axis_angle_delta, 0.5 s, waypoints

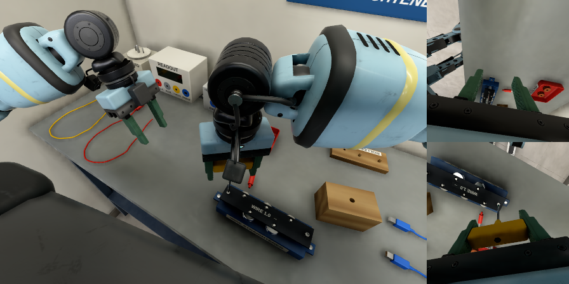R 380 67 151, 0 -1 -100, -46 89 -1, 75. L 417 273 158, -7 -33 -94, 98 -17 -1, 54. Base. Camera 174 28 484, 61 23 -76, 36 -93 0

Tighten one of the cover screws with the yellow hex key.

right position: 0.0 0.1 -0.2; rotation: -0.01 0.00 1.00 55.7; gripper: 6.4
left position: 0.0 0.0 0.0; rotation: 0.95 0.09 0.29 0.1
base: 0.0 0.0 0.0
